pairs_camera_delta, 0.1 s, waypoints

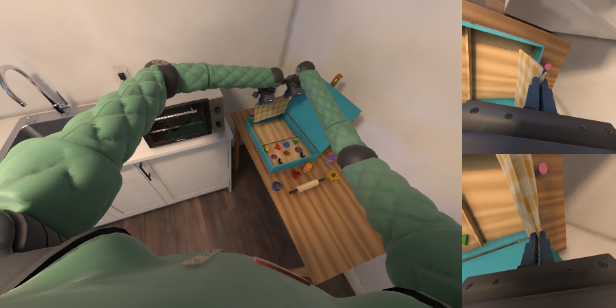R 330 -350 1026, -14 25 96, -34 -92 19, 4. L 172 -299 990, -13 26 96, -35 -91 20, 3. Base. Camera 871, 0 -60 -80

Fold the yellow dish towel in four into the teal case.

R: position x=+8 y=-31 z=+32 rotation rx=+0.8 ry=+0.6 rz=+0.9 grip=+2 | L: position x=+2 y=-36 z=+40 rotation rx=+1.1 ry=+0.5 rz=+1.4 grip=-3 | base forward=+0 left=+0 turn_left=+0.0
